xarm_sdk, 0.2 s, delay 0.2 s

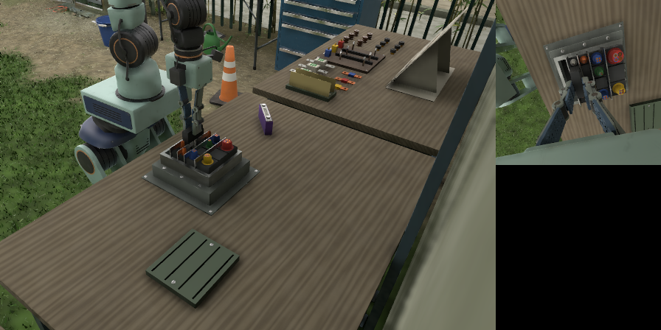R 309 -102 144, 0 0 -100, 100 -5 0, 18. Base. Camera 852 -767 660, -39 70 -60, 85 52 5
arm.set_servo_cartesian([309.4, -101.6, 144.3, 179.9, -0.2, 86.9])
arm.set_gripper_position(113)
base.move(0.0, 0.0, 0.0)

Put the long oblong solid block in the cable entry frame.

arm.set_servo_cartesian([309.4, -101.6, 135.4, 179.9, -0.2, 86.9])
arm.set_gripper_position(0)
base.move(0.1, 0.0, 0.0)
